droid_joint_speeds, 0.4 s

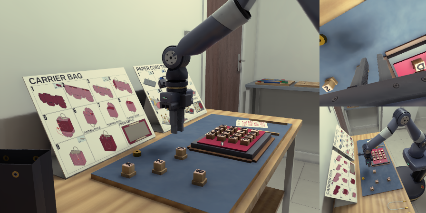R joints -5 50 74 0 57 13, 579 40 87, -1 -1 -100, -15 -99 1, 21. Torso joints 511. Base. Camera 154 784 337, 54 -82 -20, -84 -55 -1

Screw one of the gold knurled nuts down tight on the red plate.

[-0.31, 0.55, -0.92, 0.01, 0.38, -1.44, 0.81, 0.000, 0.000, 0.000, 0.000]
